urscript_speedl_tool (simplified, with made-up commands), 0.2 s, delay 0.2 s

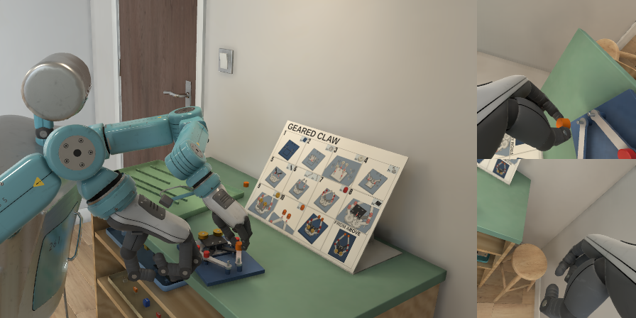R -89 367 577, 0 100 0, 99 0 11, 8, tips 18 30 107, 18 63 108, 6 43 74. L 24 496 953, 27 92 28, -76 3 65, 4, tips 15 -34 124, 16 -61 125, 7 -45 63. Base. Camera 574, 1 30 95, 100 -5 0

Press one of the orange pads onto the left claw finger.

right: speedl(in_tool([0.000, 0.000, 0.000, 0.00, 0.00, 0.00]), a=5)
right: rq_move(234)
right: set_thumb([0.000, 0.000, 0.000])
right: set_index([0.000, 0.000, 0.000])
right: set_middle([0.000, 0.000, 0.000])
left: speedl(in_tool([0.002, 0.001, 0.002, -0.02, -0.02, 0.00]), a=5)
left: rq_move(255)
left: set_thumb([0.000, 0.000, 0.000])
left: set_index([0.000, 0.000, 0.000])
left: set_middle([0.000, 0.000, 0.000])
set_base([0.000, 0.000, 0.00])
